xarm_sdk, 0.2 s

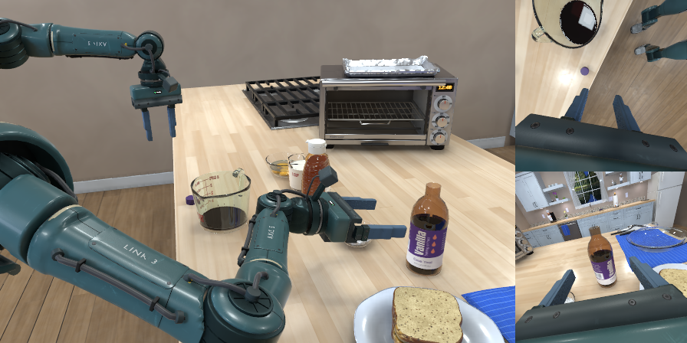R 546 -521 133, 72 -67 -18, -68 -74 1, 99. L 548 38 207, 0 0 -100, -85 53 0, 46. Camera -154 -740 527, 75 53 -39, 56 -83 -4
right.set_servo_cartesian([545.8, -520.5, 132.6, 175.7, -79.6, -38.4])
right.set_gripper_position(765)
left.set_servo_cartesian([548.1, 38.3, 207.3, 179.7, 0.0, -121.9])
left.set_gripper_position(354)

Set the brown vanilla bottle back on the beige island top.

right.set_servo_cartesian([544.7, -518.8, 133.9, 175.7, -79.6, -38.5])
left.set_servo_cartesian([548.3, 38.2, 207.3, 179.7, 0.1, -121.9])
